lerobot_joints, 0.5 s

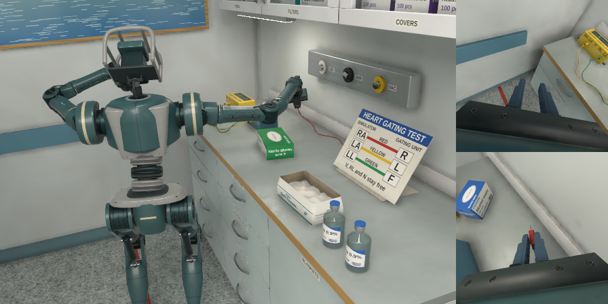R joints 14 83 5 59 -96 60 -27, 451 -761 88, 65 -24 -72, -18 -97 15, 11. L joints 101 40 -74 114 -109 77 51, 510 73 223, 66 -31 -68, -43 -90 0, 28. Torso joints 319. Base. Camera -1596 -229 722, 92 -7 -39, -10 -99 -6
{"right_j1.pos": 14.0, "right_j2.pos": 82.6, "right_j3.pos": 4.8, "right_j4.pos": 58.6, "right_j5.pos": -96.2, "right_j6.pos": 59.5, "right_j7.pos": -27.0, "right_grip.pos": 10, "left_j1.pos": 101.4, "left_j2.pos": 39.7, "left_j3.pos": -73.9, "left_j4.pos": 113.7, "left_j5.pos": -108.6, "left_j6.pos": 77.5, "left_j7.pos": 51.0, "left_grip.pos": 25, "t1.pos": 319.4, "forward.pos": 0.0, "left.pos": 0.0, "turn_left.pos": 0.0}

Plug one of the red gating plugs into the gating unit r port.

{"right_j1.pos": -4.3, "right_j2.pos": 77.2, "right_j3.pos": 36.6, "right_j4.pos": 85.8, "right_j5.pos": -120.1, "right_j6.pos": 84.0, "right_j7.pos": 4.8, "right_grip.pos": 0, "left_j1.pos": 101.4, "left_j2.pos": 39.7, "left_j3.pos": -73.9, "left_j4.pos": 113.7, "left_j5.pos": -108.5, "left_j6.pos": 77.5, "left_j7.pos": 51.0, "left_grip.pos": 25, "t1.pos": 318.9, "forward.pos": 0.3, "left.pos": 0.0, "turn_left.pos": 0.0}
